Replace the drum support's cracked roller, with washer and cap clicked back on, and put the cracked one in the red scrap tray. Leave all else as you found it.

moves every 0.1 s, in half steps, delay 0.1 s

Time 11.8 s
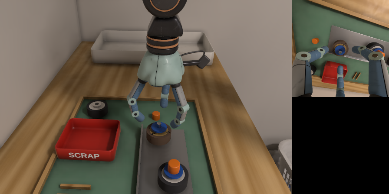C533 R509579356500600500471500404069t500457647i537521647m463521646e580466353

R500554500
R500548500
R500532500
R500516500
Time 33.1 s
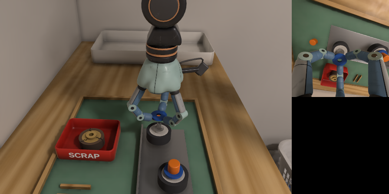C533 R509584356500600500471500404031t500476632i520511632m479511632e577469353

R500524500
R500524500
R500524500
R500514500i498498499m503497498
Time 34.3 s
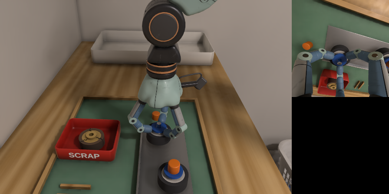C533 R509591356500600500471500404035t500474632i522512632m477511632e574471353

Rt500497500m497503500
hold
R500496500
R500474500i500501500
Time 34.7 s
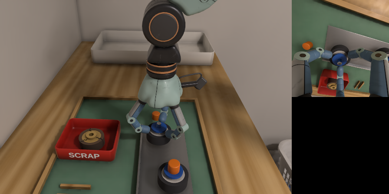C533 R509591356500600500471500404044t500469632i526514632m474514632e574471353

R499452506t500503500i495498500m504498500
R500452530
R498468558t500504500m504498500
R496484580t500502500i499499499m502499499
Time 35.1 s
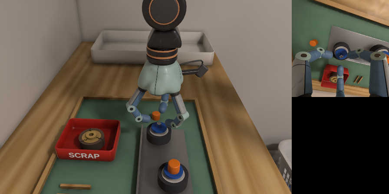C533 R509583359500600500471500404039t500472632i523513633m476513632e578468354

R497500587t500504499i496498498m504498498
R499522577t500499500i499499500m501499500
R498536561t500502499i496498499m504498499
R499536536t500500501i500500501m500500501
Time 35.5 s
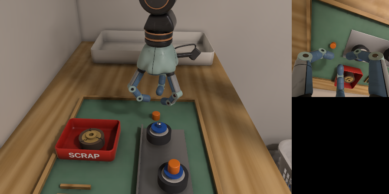C533 R508584378500600499471500404032t500474632i520511632m479512631e575471361

R499528516t500503500i497499499m503499499
R500516503t500501501i502501501m498501501
hold
hold
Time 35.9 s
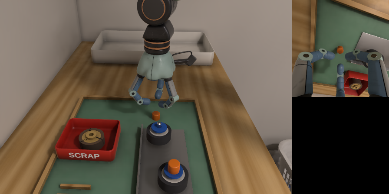C533 R508589381500600500471500404029t500476632i518511631m481511631e573472362

Ri502501501
hold
hold
R501522502
R504546502
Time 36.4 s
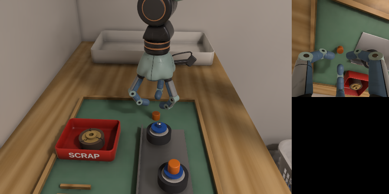C533 R508589381500600500471500404032t500476633i521512633m479512632e573472362

R504554502
R501546502
R500528500
hold
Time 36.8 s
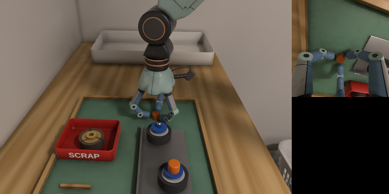C533 R508600381500600500471500404032t500476633i521512633m479512632e568477364

hold
Rt500505500i495497500m504498500
hold
Rt500505500
Rt500503500i495497500m504498500
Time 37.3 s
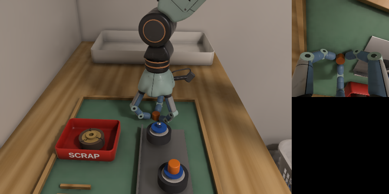C533 R508600381500600500471500404026t500479633i518510633m481511632e568477364

Rt500503500i495497500m504498500
Rt500503500m504498500
Rt500498500i500500499m502499500
Rt500501498i497498497m502499498
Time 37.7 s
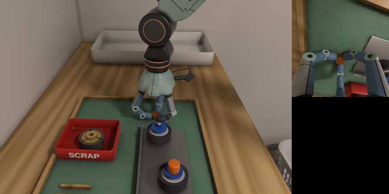C533 R508600381500600500471500404019t500482633i514508634m485509633e568477364

Rt500502498i495497496m503498497
Ri496498498m502499498
Rt500502499
hold
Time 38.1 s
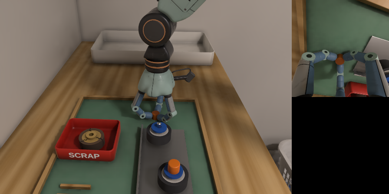C533 R508600381500600500471500404018t500482632i514508632m485508632e568477364

hold
R500486500
R500466500
R499440496
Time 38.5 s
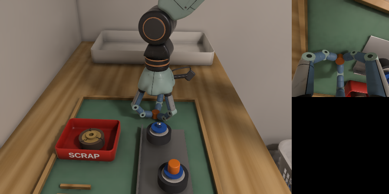C533 R508598381500600500471500404018t500482632i514508633m485509632e568477364

R499418488
R500414470
R502422449
R502450424i497497498m503498499
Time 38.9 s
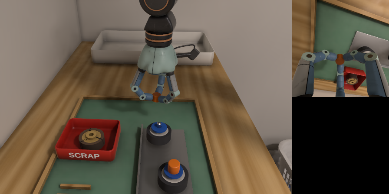C533 R508581377500600500471500404018t500482632i514508633m485509632e576470360

R501482410t500502499i496497498m503498498
R499508417i497498498
R500522438m502499499
R501522467
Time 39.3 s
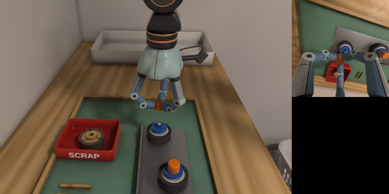C533 R509578359500600501471501404018t500482632i514508633m485508632e580466354

R500512490
R500506497500500500500
R500502500
hold
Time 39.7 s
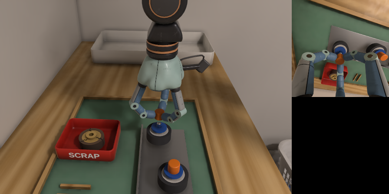C533 R509581356500600500471500404018t500482632i514508633m485508632e579467353

hold
hold
R502508499
R502516499
R502518499
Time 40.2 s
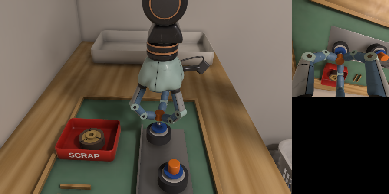C533 R509582356500600500471500404018t500482632i514508633m485508632e578467353

R500518500
R500518500
R500516500
R501510502
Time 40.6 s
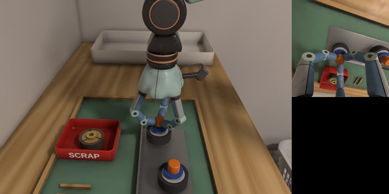C533 R509586356500600500471500404018t500482632i514508632m485508632e576469353

hold
hold
R500502500i496497498m504497498
R500504500t500507496i491493493m510494493
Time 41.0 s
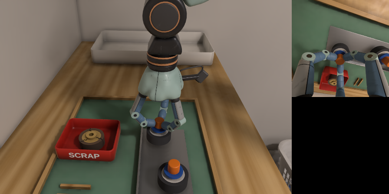C533 R509587356500600500471500404018t500482632i514508632m485509632e576469353

R500510500t500511493i485490488m516491488
R500518500t500514491i482489485m518490485
R501522502t500515491i480489484m519489484
R501524502t500516490i478488482m521487482
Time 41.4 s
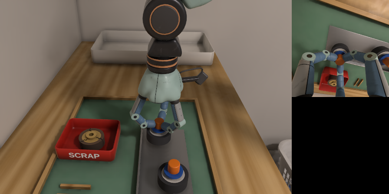C533 R509588356500600500471500404016t500483631i514507631m485508630e575470353

R501526502t500517488i477487480m523487481
Rt500517489
R501526502m523487482
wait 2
R501516502
R501506502
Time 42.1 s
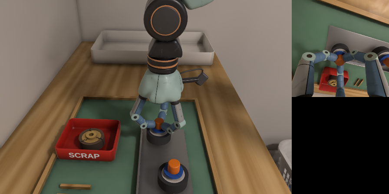C533 R509588356499600500471500404016t500483630i514507630m485508630e575470353

R501500502
R501496502
R501494502
Ri477487478m523487479
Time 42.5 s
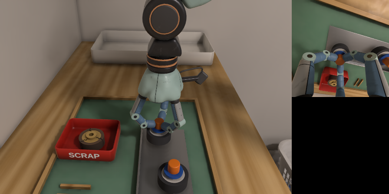C533 R509588356500600500471500404016t500484631i513507632m485508631e575469353

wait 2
R500498500
R500500500t500513491i481489484m518489485
Rt500504498i493496496m507496496
Rt500499500i501500500m499500500
Rt500497500i503502500m497502500
Rt500495500i504503500m496503500
Rt500493500i507504500m494504500
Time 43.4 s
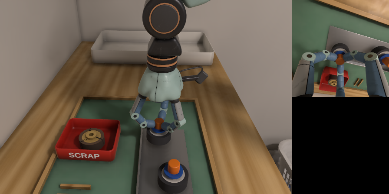C533 R509587356500600500471500404020t500482632i515508632m484510632e575469353

Rm496502500
Rt500497500i504502500
R500498500
R500488500m500500501
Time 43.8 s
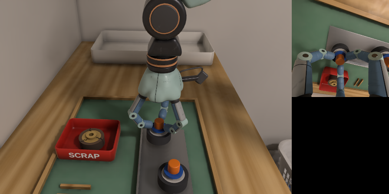C533 R509587356500600500471500404032t500476632i521512632m479512632e575469353

R500472500t500495501i505503501m495503501
R500448500t500492502i508505502m492504502
R500426500i507504501
R500418500
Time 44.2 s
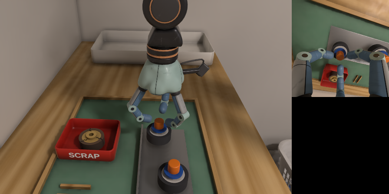C533 R509581356500600500471500404040t500472633i524514633m476514633e579467353

R500420500
R500440500t500499500
R500462500
R500484500
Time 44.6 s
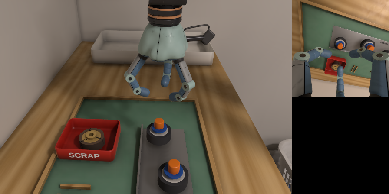C533 R509565356500600500471500404049t500467634i528516634m472516634e586463352

hold
hold
hold
hold
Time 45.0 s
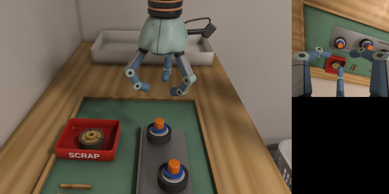C533 R509563356500600500471500404049t500467634i528516634m471516634e587462352

hold
hold
hold
hold
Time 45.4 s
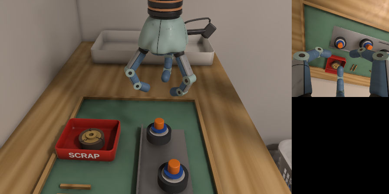C533 R509563356500600500471500404049t500467634i528516634m471516634e587462352

hold
hold
hold
hold
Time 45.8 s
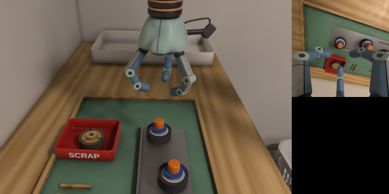C533 R509563356500600500471500404049t500467634i528516634m471516634e587462352

done
